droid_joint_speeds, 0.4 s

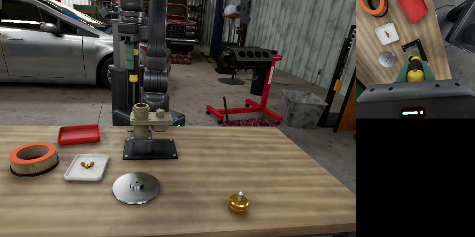R joints 48 11 81 0 87 103, 276 -334 290, 1 0 -100, -48 88 -1, 32. Torso joints 385. Base. Camera 863 -846 439, -56 73 -39, 77 63 7

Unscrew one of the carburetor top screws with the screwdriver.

[0.00, 0.01, -0.01, 0.00, 0.00, -2.02, 0.80, 0.000, 0.000, 0.000, 0.000]
